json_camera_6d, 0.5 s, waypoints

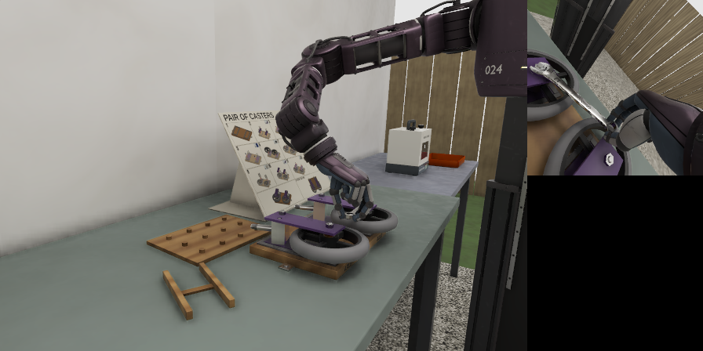R 160 71 678, 2 98 20, 93 5 -36, 12, tips 12 26 104, 20 51 105, 5 52 105, -9 36 47, -18 35 42. Base. Camera 307, 1 -98 -21
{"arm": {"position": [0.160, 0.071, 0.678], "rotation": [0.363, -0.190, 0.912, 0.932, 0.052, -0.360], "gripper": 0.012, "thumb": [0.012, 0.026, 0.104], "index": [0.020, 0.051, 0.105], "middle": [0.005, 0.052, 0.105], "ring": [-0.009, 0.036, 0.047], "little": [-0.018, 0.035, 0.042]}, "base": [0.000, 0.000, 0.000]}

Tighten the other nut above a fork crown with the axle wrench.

{"arm": {"position": [0.147, 0.070, 0.685], "rotation": [0.450, -0.180, 0.875, 0.893, 0.068, -0.445], "gripper": 0.001, "thumb": [0.014, 0.043, 0.098], "index": [0.018, 0.041, 0.101], "middle": [0.004, 0.043, 0.102], "ring": [-0.009, 0.036, 0.047], "little": [-0.018, 0.035, 0.042]}, "base": [0.000, 0.000, 0.000]}
